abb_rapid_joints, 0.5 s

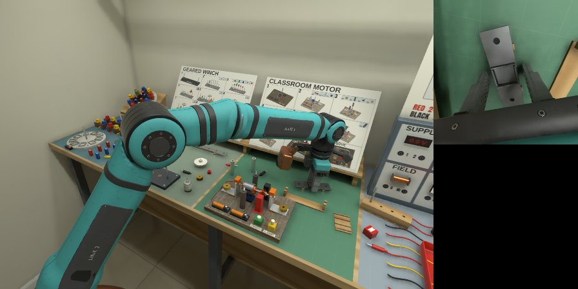R joints 50 29 75 0 76 -147, 619 -671 20, 0 0 -100, -99 -12 0, 50. Camera -124 -495 558, 85 21 -49, 25 -97 1
MoveAbsJ [50.2,28.9,75.2,0.0,75.8,-147.0], vmax, fine, tool0;
g_MoveTo 49.8;

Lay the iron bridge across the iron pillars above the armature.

MoveAbsJ [50.2,29.0,75.4,0.0,75.5,-147.0], vmax, fine, tool0;
